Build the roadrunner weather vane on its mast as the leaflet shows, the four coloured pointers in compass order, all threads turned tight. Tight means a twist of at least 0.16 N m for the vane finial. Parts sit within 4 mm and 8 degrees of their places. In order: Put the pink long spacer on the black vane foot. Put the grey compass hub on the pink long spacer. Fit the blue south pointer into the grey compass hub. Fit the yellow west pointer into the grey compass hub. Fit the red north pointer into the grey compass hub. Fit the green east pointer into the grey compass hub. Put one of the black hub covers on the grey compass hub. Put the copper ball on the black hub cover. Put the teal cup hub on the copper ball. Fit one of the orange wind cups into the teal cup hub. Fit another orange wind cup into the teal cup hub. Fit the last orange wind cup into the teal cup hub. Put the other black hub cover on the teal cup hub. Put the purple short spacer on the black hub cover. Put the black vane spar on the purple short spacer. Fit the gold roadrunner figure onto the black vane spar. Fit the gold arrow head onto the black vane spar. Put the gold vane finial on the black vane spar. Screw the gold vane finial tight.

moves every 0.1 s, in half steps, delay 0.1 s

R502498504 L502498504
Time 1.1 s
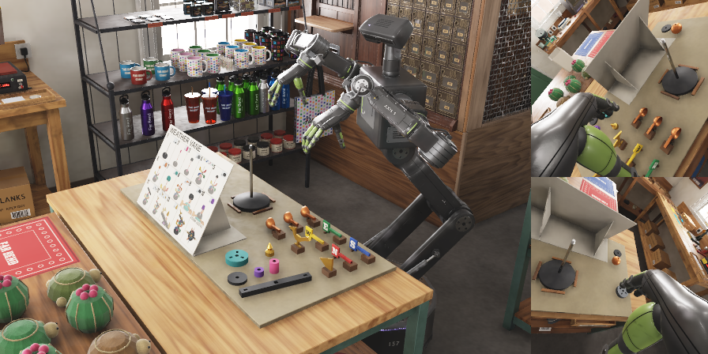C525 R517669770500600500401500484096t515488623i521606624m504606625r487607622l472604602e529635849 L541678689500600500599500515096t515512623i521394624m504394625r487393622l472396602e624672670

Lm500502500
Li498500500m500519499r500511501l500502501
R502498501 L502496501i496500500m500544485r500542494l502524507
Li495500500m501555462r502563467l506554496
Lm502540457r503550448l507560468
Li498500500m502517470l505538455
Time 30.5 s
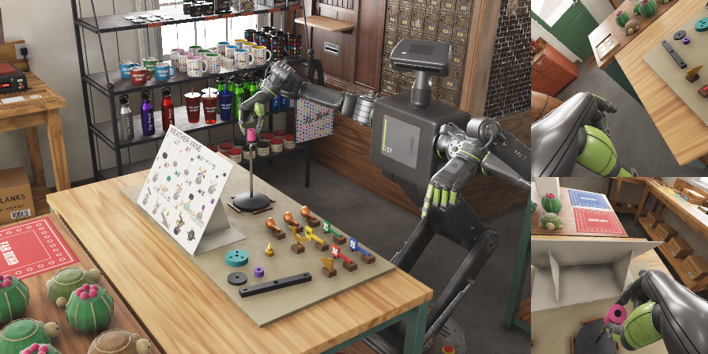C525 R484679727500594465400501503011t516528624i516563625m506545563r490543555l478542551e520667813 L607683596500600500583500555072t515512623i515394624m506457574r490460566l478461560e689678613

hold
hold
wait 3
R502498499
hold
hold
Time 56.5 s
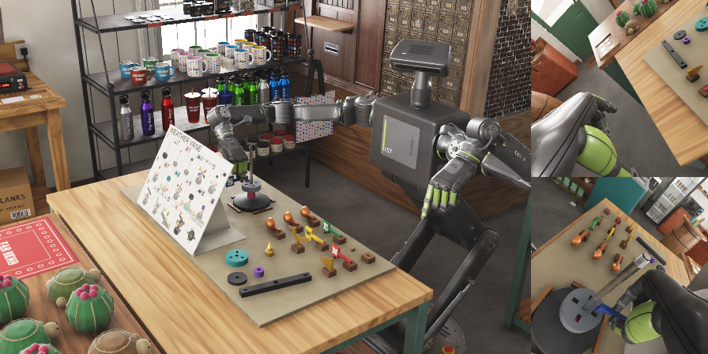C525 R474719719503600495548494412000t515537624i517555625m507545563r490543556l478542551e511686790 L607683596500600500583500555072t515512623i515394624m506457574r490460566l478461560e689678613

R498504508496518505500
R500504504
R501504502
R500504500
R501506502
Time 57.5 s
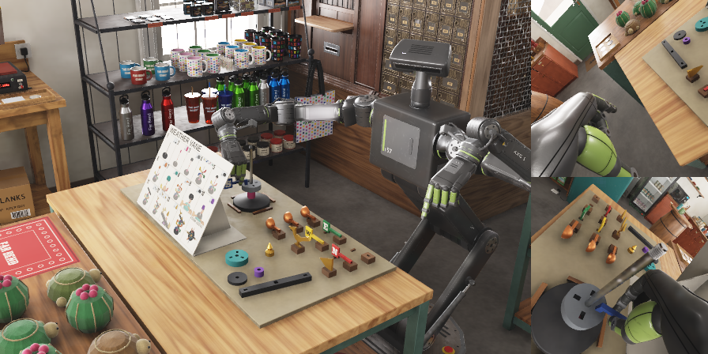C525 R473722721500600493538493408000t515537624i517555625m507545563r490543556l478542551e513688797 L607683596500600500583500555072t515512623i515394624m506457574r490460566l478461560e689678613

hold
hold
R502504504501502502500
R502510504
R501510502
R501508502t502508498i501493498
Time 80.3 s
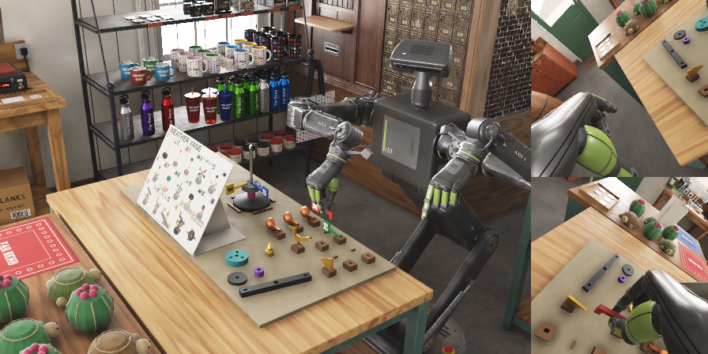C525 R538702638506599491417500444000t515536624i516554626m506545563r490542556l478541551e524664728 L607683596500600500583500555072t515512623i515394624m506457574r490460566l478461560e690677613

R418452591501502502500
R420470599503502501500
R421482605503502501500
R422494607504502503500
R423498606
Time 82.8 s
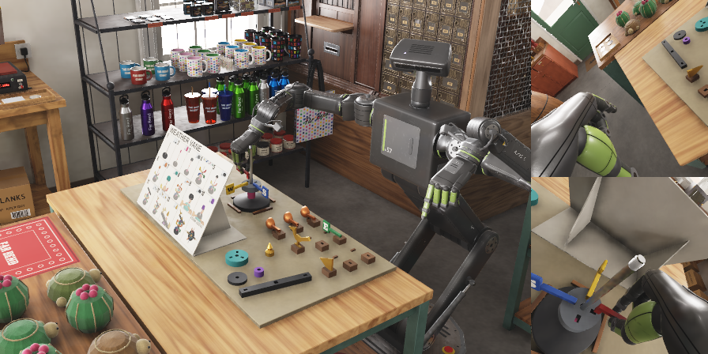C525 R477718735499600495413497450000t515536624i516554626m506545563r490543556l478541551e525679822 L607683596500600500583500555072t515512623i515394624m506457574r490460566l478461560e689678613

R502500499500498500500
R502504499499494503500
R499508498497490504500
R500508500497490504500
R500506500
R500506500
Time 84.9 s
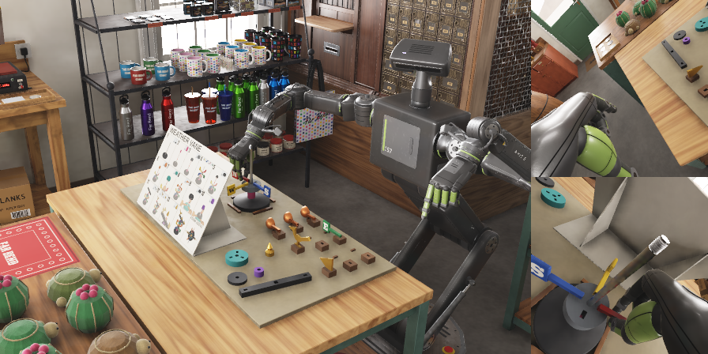C525 R476724733498600493428494430000t515536624i516554626m506545563r490543556l478541551e526681822 L607683596500600500583500555072t515512623i515394624m506457574r490460566l478461560e689678613

R488498477497436499500
R492498477498436501500
R494498476500436500500
R498498476500438500500
R500496475498438501500
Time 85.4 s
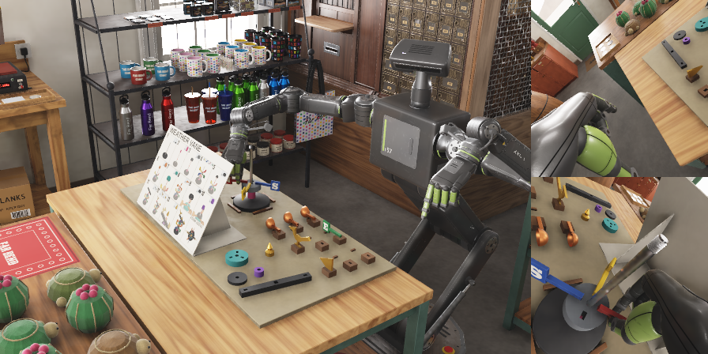C525 R472724727503600493478494403000t515536624i516554626m506545563r490543556l478541551e520682813 L607683596500600500583500555072t515512623i515394624m506457574r490460566l478461560e689678613

R503498476498436501500
R505498477500436500500
R509498479500440500500e473498426
R510496481500446500500e478490430
R508496486500460500500e486494446
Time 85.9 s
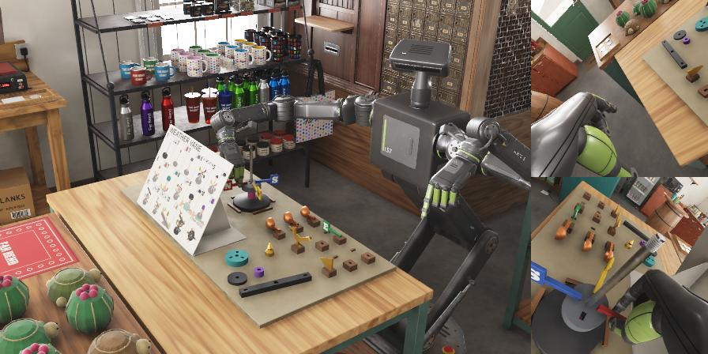C525 R473724720506600495535493407000t515536624i516554626m506545563r490543556l478541551e512684795 L607683596500600500583500555072t515512623i515394624m506457574r490460566l478461560e689678613

R505496493500476500500
R502500499
R501502502500502500500t502509497i501492497
R500502504t501503499i501497499
Rt500499500i500501500
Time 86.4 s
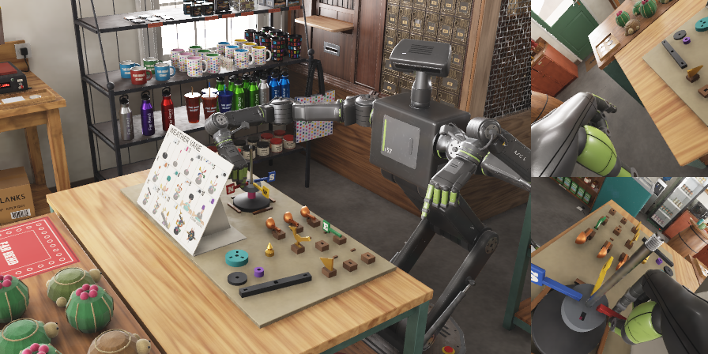C525 R475724718507600497553493415000t515536624i516554626m506545563r490543556l478541551e510684788 L607683596500600500583500555072t515512623i515394624m506457574r490460566l478461560e689678613

Rt500497500i500503500
R501498502t500495500i499504500
Ri499504500
Rt500499500i499505500m500500502r500499502l500499501
Rm500499505r500497503
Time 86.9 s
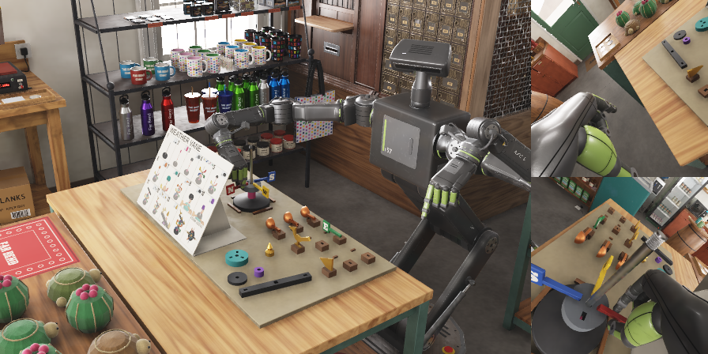C525 R474725718507600497552494415005t515531624i516559626m506545563r490543556l478541551e510684788 L607683596500600500583500555072t515512623i515394624m506457574r490460566l478461560e689678613

Rm500497506r500497504l501498505
Rm500500505r500499506l501499504
Rm500501504
Rm500501504r500500502l500500502
Rm500500502r500500502
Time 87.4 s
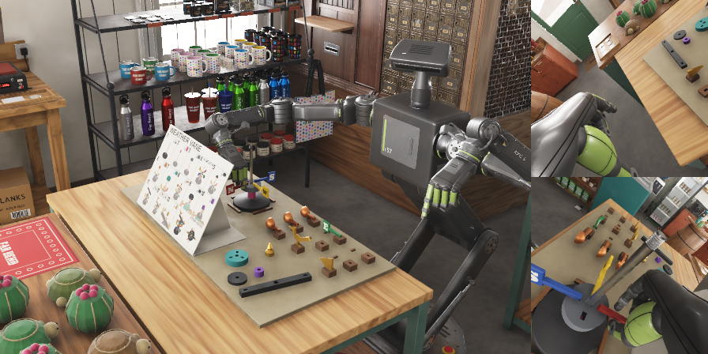C525 R474724718507600497552494415006t515532624i515562626m507544570r490540563l479539556e510684788 L607683596500600500583500555072t515512623i515394624m506457574r490460566l478461560e689678613

R501496502t500498500i500502499m500500502r500500502l500500502
R499480503m500500502
R501462502501502502500r500500501l500500502
R509452495501508502500r500500501
R523450488500514500500
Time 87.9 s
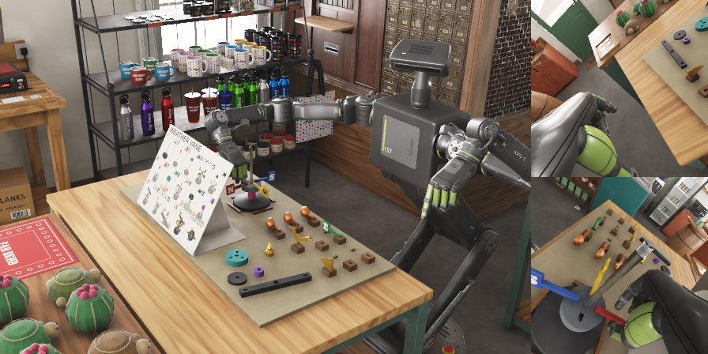C525 R474721718506600497552494415008t515530624i515564625m507544574r490540565l478539559e510683788 L607683596500600500583500555072t515512623i515394624m506457574r490460566l478461560e689678613

R544444471500526500500
R566440457502538499500
R584438445504548498500e510474535
R594444439504554498500e508468527
R601454435501558497500e504464511 Le503496501
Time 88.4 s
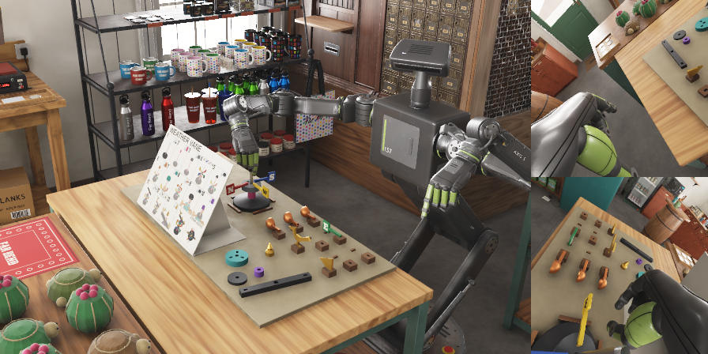C525 R488706709506600497526496404009t515530624i515564625m507544574r490540566l478539559e512677796 L607683596500600500583500555072t515512623i515394624m506457574r490460566l478461560e689678613

R602468433501558497500
R605482433503560496500
R604492432500560496500
R602516433500560496500
R600536436500558496500
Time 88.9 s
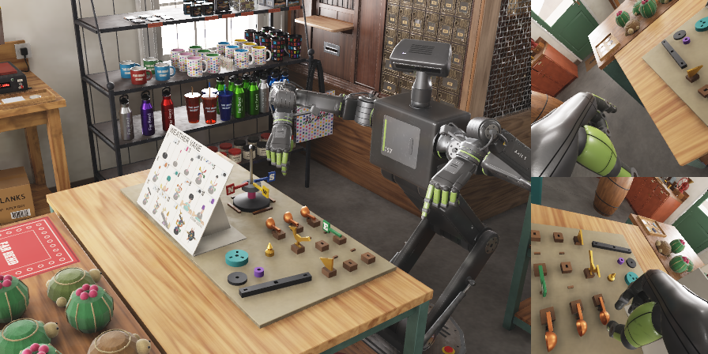C525 R516699691506600496473497404009t515530624i515564625m507544574r490540566l478539559e511668791 L607683596500600500583500555072t515512623i515394624m506457574r490460566l478461560e690677613

R593554440498556496500e494484389
R586570444498552496500e500496379
R578582451498546496500
R570588457498542496500
R557580467497534499500
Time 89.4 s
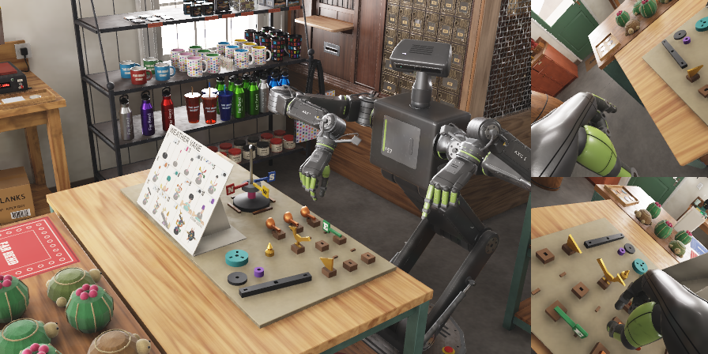C525 R540715674507599493431500427009t515530624i515564625m507544574r490540566l478539559e510666761 L607683595500600500583500555072t515512623i515394624m506457574r490460566l478461560e690677613

R543568474497526499500
R530548484499518498500
R518532492499510498500e515514465
R508514498e506502485
R503502501500502500500
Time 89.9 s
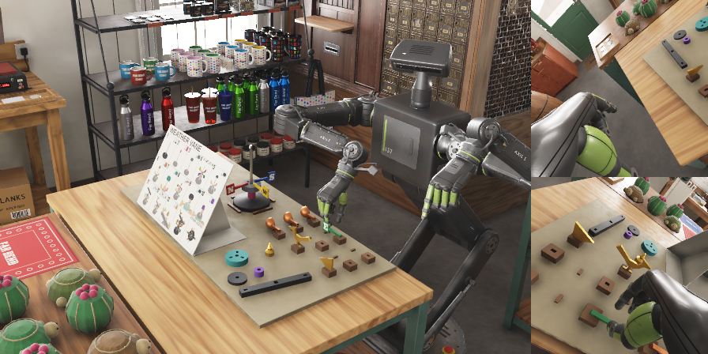C525 R551732667507599490417500444009t515530624i515564625m507544574r490540566l478539559e515675742 L607683596500600500583500555072t515512623i515394624m506457574r490460566l478461560e690677614

hold
hold
R502514504
R502530504500498500500t500504500i500497500
R502536504
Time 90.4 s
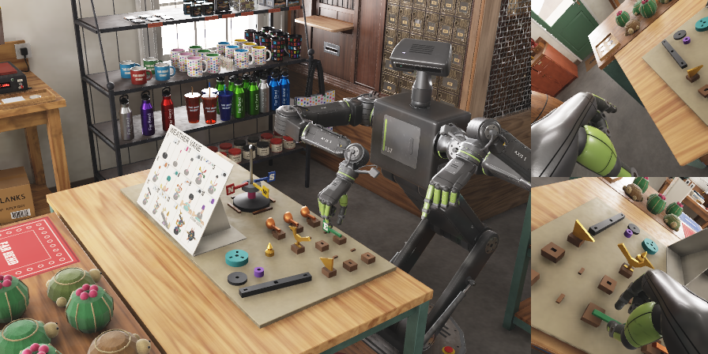C525 R551734667507599490417500445009t515530624i515564625m507544574r490540566l478539559e515676741 L607683596500600500583500555072t515512623i515394624m506457574r490460566l478461560e690677613

R501530502t500504500
R501516502t500504500i500497500
hold
Rt500503500i500497500
Rt500503500i500497500
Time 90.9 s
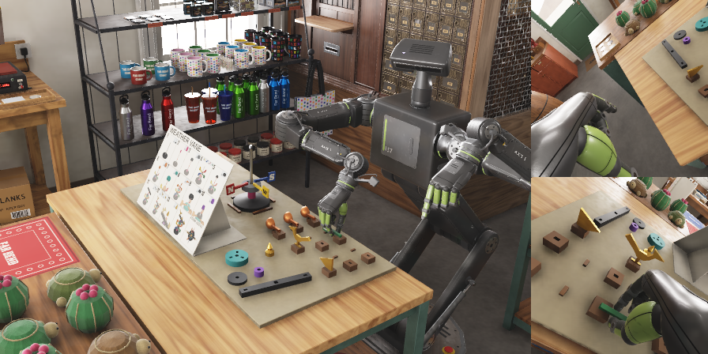C525 R552740667507599490417500444001t515536624i516560625m507544574r490540566l478539559e515680741 L607683595500600500583500555072t515512623i515394624m506457574r490460566l478461560e690677613

Rt500504500i500497500
Rt500500499i500499500
Rt501504498i501496498m500499499r500500499l501500499
R499496503t501509497i502491497m500500497r500500497l501500497
R499484503t501511496i502490496
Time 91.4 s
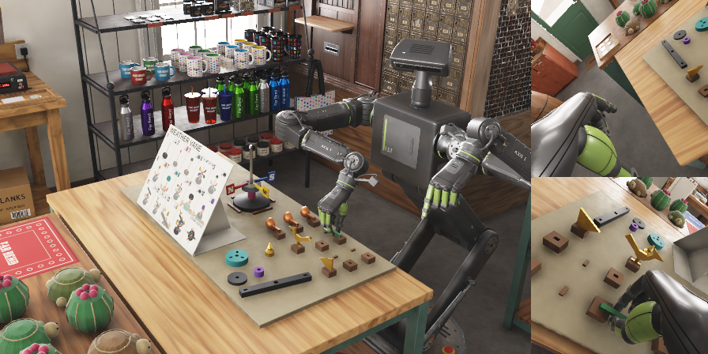C525 R551740667507599491417500444000t515538624i516557625m507544573r490540566l479539559e515680741 L607683596500600500583500555072t515512623i515394624m506457574r490460566l478461560e690677613

R501470502m500500497r500500497l501500497
R502464504t501510497m500500497r500500497
R502468504t501509497m500500497r500500497l500500498
R501482502m500500497r500500497l500500498
hold
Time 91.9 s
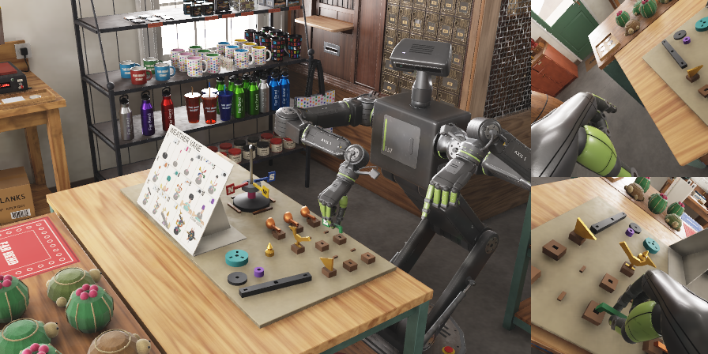C525 R552733667507599490417500444000t515539624i517557625m507544568r491540561l479539555e515677741 L607683596500600500583500555072t515512623i515394624m506457574r490460566l478461560e690677613

Ri501491497m500500497r500501497l500501498
hold
R502494504m500500497l500501498
R504480507r499501498e500482500
R506460511501502502500e504468495
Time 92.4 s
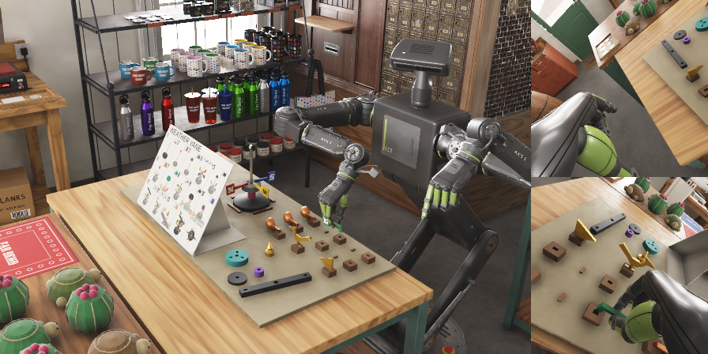C525 R552733667507599491417500444000t515539624i516557625m507544564r491541557l479541552e515677741 L607683596500600500583500555072t515512623i515394624m506457574r490460566l478461560e690677613

R511430517502504504500m500501499r499501499l500501499e506454494
R516408521502504504500e509444495
R516406521502502504500
R515420519504502503500
R510440515504502503500
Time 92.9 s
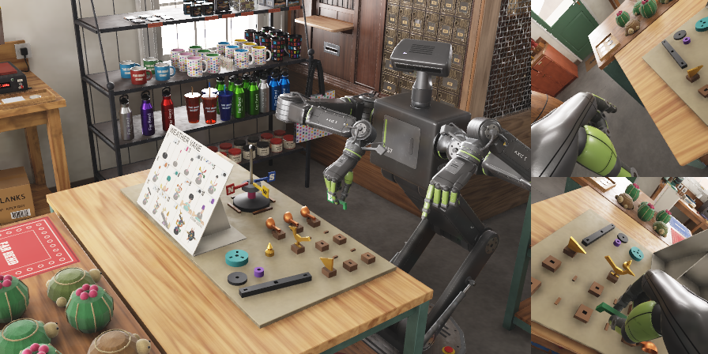C525 R555713671504600492416499446000t515539624i516557625m507545563r490542556l478542551e516664741 L607683596500600500583500555072t515512623i515394624m506457574r490460566l478461560e690677613

R506462511e512464498
R503482505e508470502
hold
hold
R499498503
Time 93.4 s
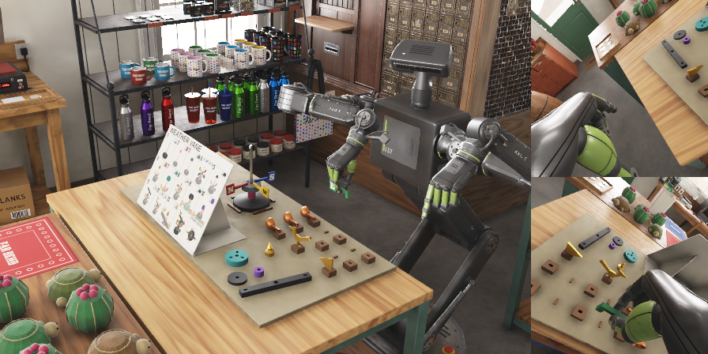C525 R556706673503600493415499447000t515539624i516557625m507545563r490542556l478542551e518657741 L607683596500600500583500555072t515512623i515394624m506457574r490460566l478461560e690677614

hold
B500495500
B501485500
B502474500
B502465500
B502456499
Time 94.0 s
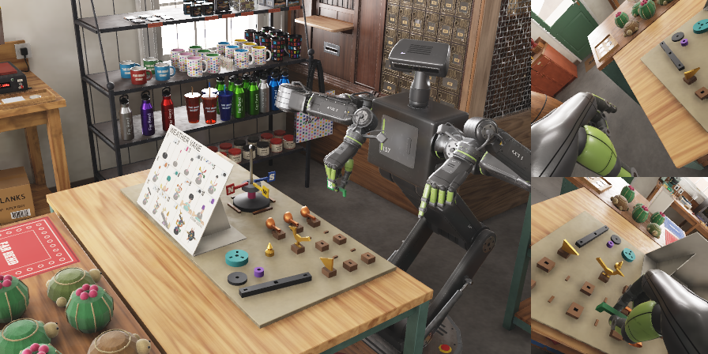C525 R553706677502600494415499447000t515539624i516557625m507545563r490542556l478542551e514657746 L605683599500600501583500555072t515512623i515394624m506457574r490460566l478461560e686676618

B503448499
B504441499
B504437500
B504434500
B504432500
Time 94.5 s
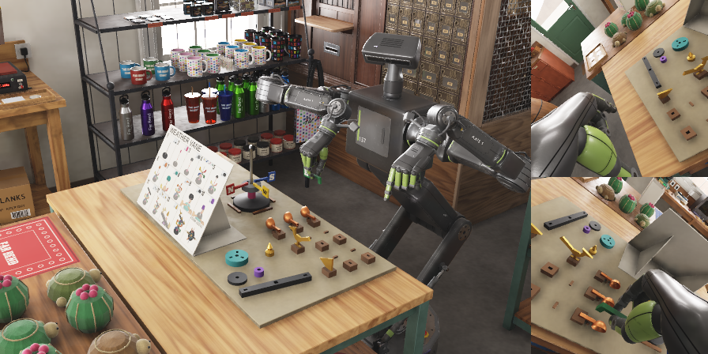C525 R535706701503600493415499447000t515539624i516557625m507545563r490542556l478542551e497657770 L586683623500600500584500555072t515512623i515394624m506457574r490460566l478461560e669677641

B504433499
B504435499
B504438499
B503443500
B503450500
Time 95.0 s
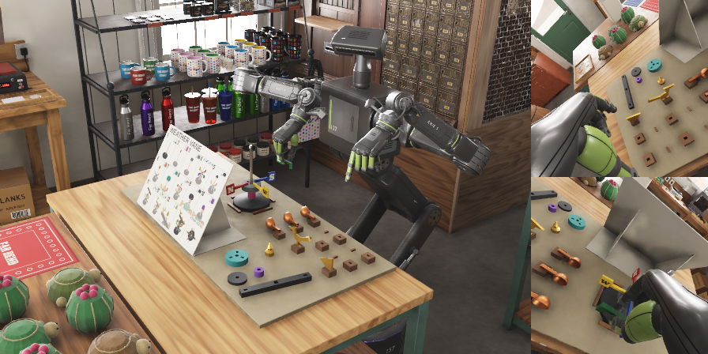C525 R513706730503600493415499447000t515539624i516557625m507545563r490542556l478542551e476657798 L564683652500600500584500555072t515512623i515394624m506457574r490460566l478461560e646677669

B503458499
B502467499
B501477500
B501487500
hold
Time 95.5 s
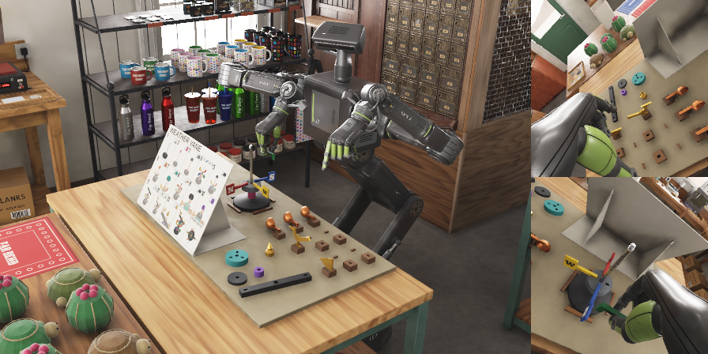C525 R500706747503600493415499447000t515539624i516557625m507545563r490542556l478542551e463657815 L551682669500600500584500555072t515512623i515394624m506457574r490460566l478461560e634677686

hold
hold
hold
hold
hold
